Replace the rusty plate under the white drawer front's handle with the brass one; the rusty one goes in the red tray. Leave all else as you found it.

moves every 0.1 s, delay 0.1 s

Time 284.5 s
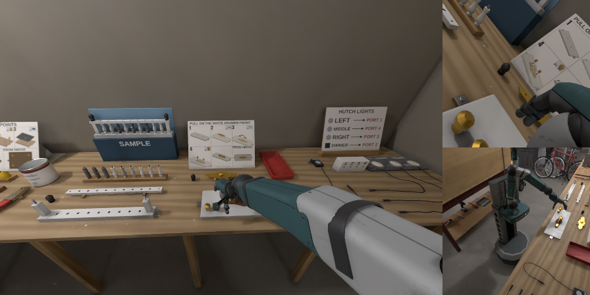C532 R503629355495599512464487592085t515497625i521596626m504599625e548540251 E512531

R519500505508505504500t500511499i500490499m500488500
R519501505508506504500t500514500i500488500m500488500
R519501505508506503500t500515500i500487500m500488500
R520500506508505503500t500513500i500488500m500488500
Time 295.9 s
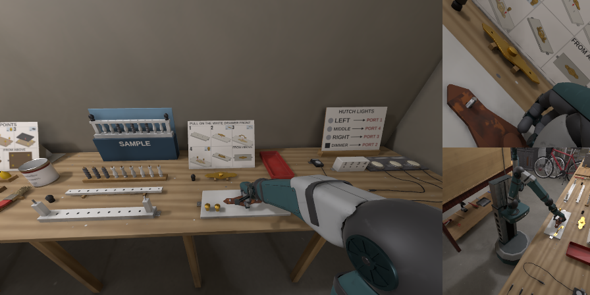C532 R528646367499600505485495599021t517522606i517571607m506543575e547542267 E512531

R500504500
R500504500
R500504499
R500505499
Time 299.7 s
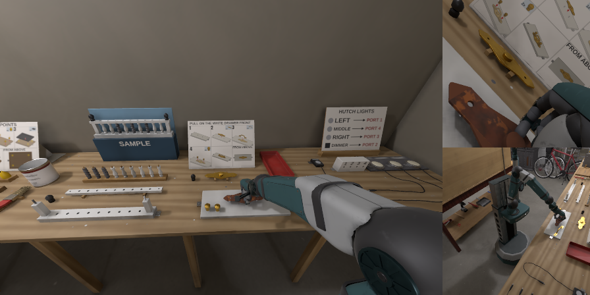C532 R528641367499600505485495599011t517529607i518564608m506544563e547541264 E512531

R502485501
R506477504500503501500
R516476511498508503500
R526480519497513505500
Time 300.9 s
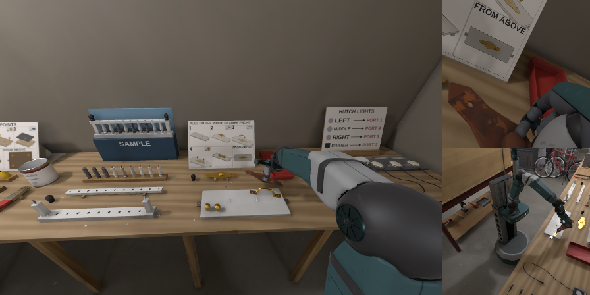C532 R557628389480598499535508593011t517529607i518564608m506544563e553546279 E512531

R539496527498516506500
R539498530498516506500
R537500534498515506500
R535503538499514506500
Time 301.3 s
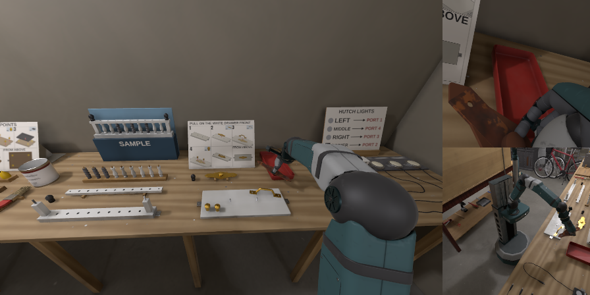C532 R573627401471596501555516582011t517529607i518564608m506544563e559553293 E512531

R531507542500512505500
R526509544500510504500
R520511545501508504500
R516512543501507503500
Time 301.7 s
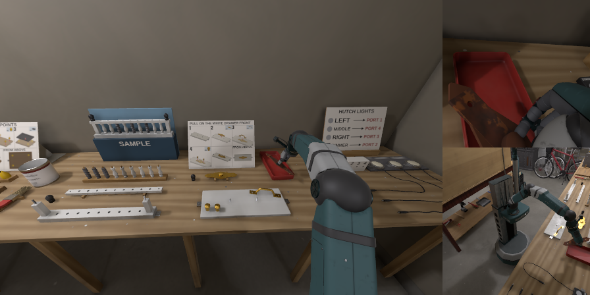C532 R585630420464593505567522571011t517529607i518564608m506544563e565570311 E512531

R510510534501504502500
R506507523502502501500
hold
R500499502
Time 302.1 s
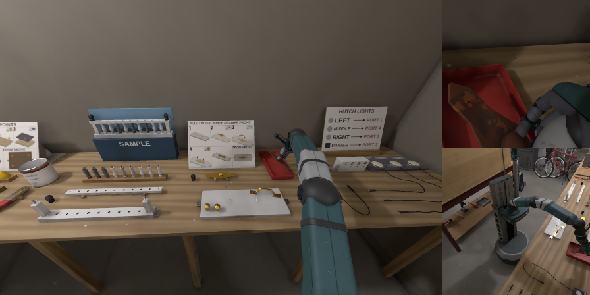C532 R588634433462592508570523567011t517529607i518564608m506544563e568585321 E512531

hold
hold
R500509500
R500519500
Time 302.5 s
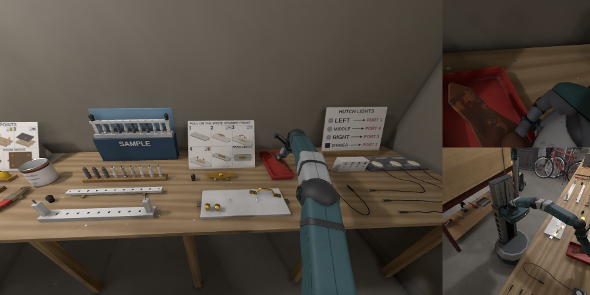C532 R588634433462592509570523567011t517529607i518564608m506544563e568585320 E512531

R500522500
R501519500500501500500
R501516499
R500514499500500500500
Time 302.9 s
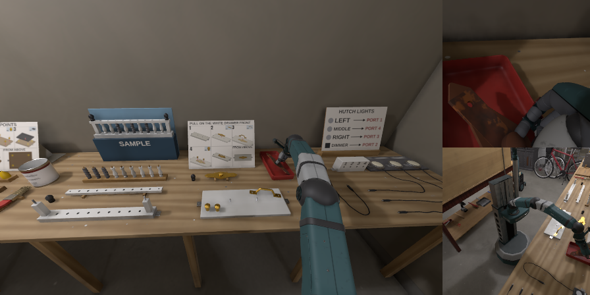C532 R588644433462592509571523567011t517529607i518564608m506544563e568586321 E512531

R500512499
R500511500t501509496i502491496m500501500
R500507500t500503499i500497499m500501500
Rt500499500i500501500m500499500
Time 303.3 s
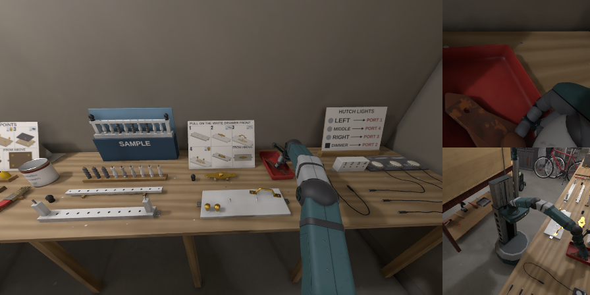C532 R588649433462592508570523567011t517528607i518564608m506545563e568586321 E512531

Rt499497500i499503500m500499500
Rt500496500i500504500
Rt500497500m500500502
Ri500502500m500500506
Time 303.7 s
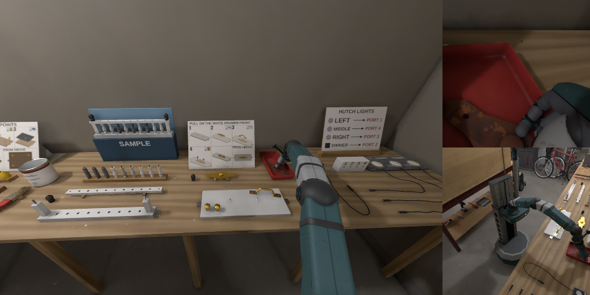C532 R588649433462592509570523567015t517526607i517567608m506544563e568586321 E512531

hold
Rm500500506
Rm500500505
hold
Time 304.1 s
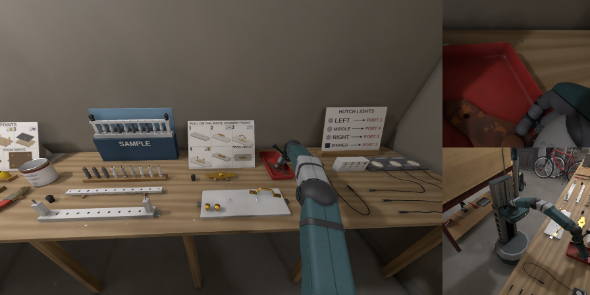C532 R588649433462592508570523567016t517525607i517568608m506544570e568586321 E512531

hold
R500487500502498498500
R500474499504496496500t500497500i499504500
R498463495507493494500i499503500m500500501
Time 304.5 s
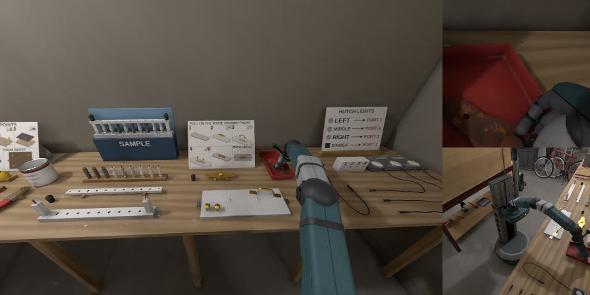C532 R588646433464593510569520569016t517525607i517569608m506544573e568583319 E512531

R497462490510491491500
R496470483512491490500m500500501
R494482476513491489500m500500501
R493490473513492489500
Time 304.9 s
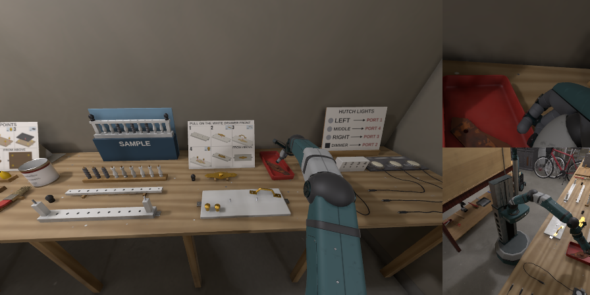C532 R587632428474594520561500579020t517522607i517571608m506544574e564565306 E512531

R493492472513492489500
R491494473513492488500
R488495474512492488500
R483496476511492488500
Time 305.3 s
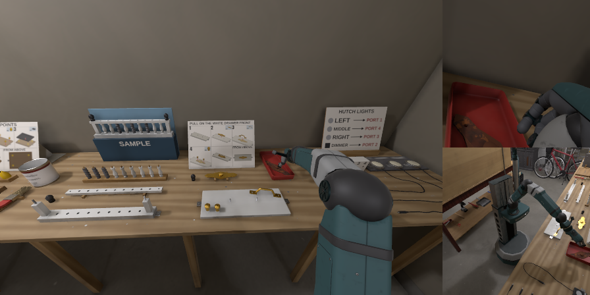C532 R584628416489591539547470583020t517522607i517571608m506544574e560553292 E512531

R477497479510491488500
R469499484508490489500
R461501489506489490500
R452503495503488491500
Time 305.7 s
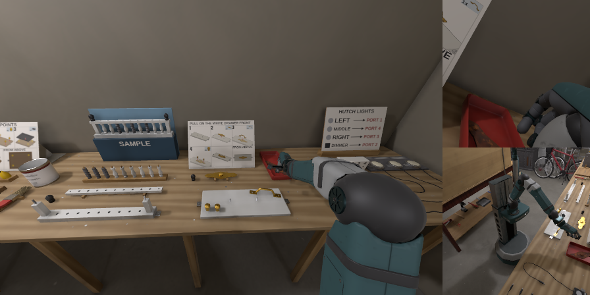C532 R572627408498587550528453583020t517522607i517571608m506544574e556548284 E512531

R446504500501487492500
R443506504499487493500
R443506505498487494500
R443506505496487495500
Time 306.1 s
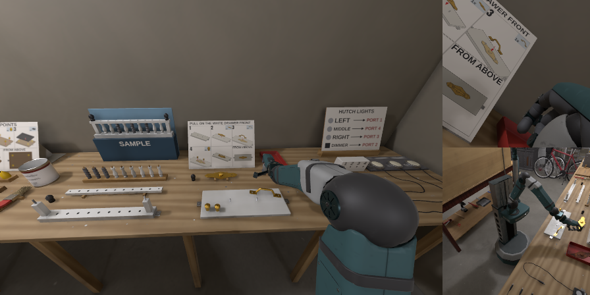C532 R552629409498587550508451586020t517522607i517571608m506544574e550548285 E512531

R443506505494488496500
R442507506491489497500
R442508507488489498500
R442507507485490498500
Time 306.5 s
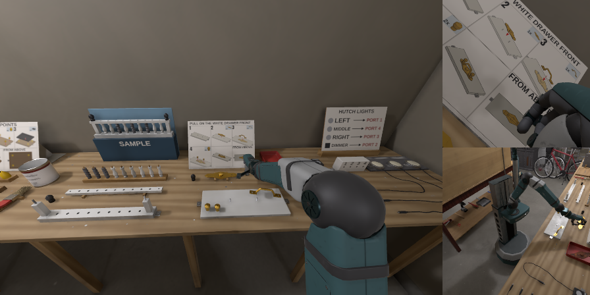C532 R525633411496593537488463592020t517522607i517571608m506544574e544551290 E512531

R444508506484491498500
R449513505484492498500
R458517505485494497500
R473521504488496497500
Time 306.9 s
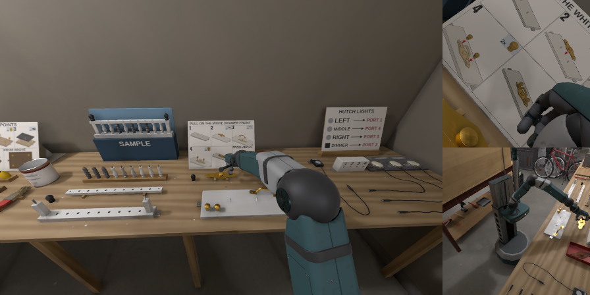C532 R506637413496599516477483596020t517522607i517571608m506544574e537558299 E512531

R487521502491498498500
R495513500
R498504499499500500500
hold
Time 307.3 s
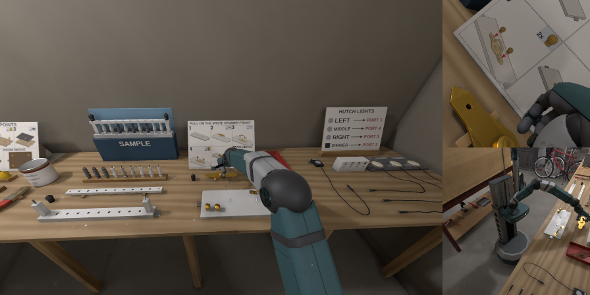C532 R501645413499600505474495596020t517522607i517571608m506544574e534563304 E512531

hold
hold
R500502501
R500504501
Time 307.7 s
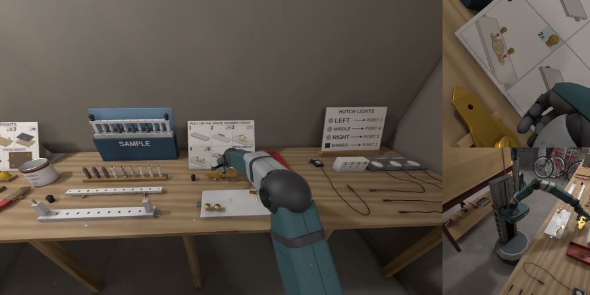C532 R501645413499600505474495596020t517522607i517571608m506544574e534563304 E512531

R500506501
R500506500
R501505500
R501505500
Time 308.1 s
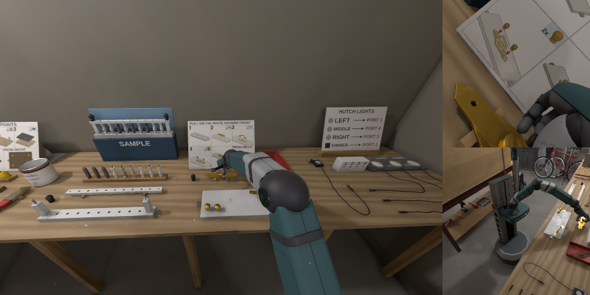C532 R501647413499600505474495596020t517522607i517571608m506544574e534563305 E512531

R500505500
R500505500
R500505500
R500500500
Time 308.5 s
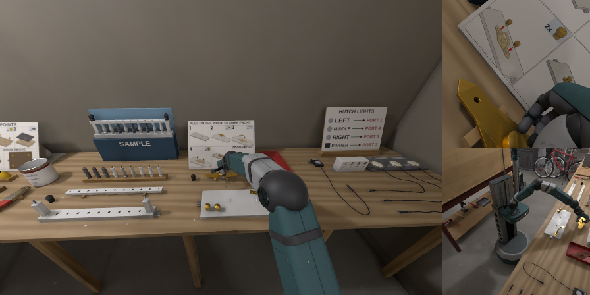C532 R501649413499600505474495596020t517522606i517571608m506544574e534564305 E512531

hold
hold
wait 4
Rt500505500i501495500
hold
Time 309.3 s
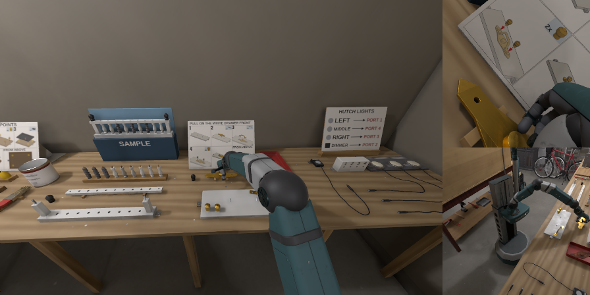C532 R501649413499600505474495596020t517523607i517571608m506544574e534564305 E512531

Ri501495500
Ri500495500
Ri500500499
Rt501502500
Rt500499499i500499499
